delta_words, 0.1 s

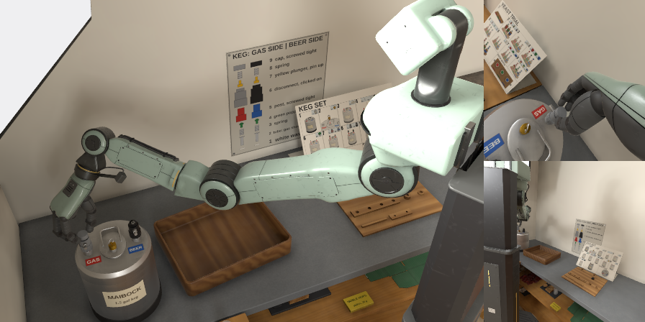R -460 1032 957, 0 100 0, -71 0 -70, 25, tips 19 33 149, 31 77 150, 8 77 150, -13 49 80. Base. Camera 2115, -2 64 77, 100 3 0

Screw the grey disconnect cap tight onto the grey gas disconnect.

R right 0 tipaway 0 close 4t500499500i500494500m500495500r500500500 B500500500
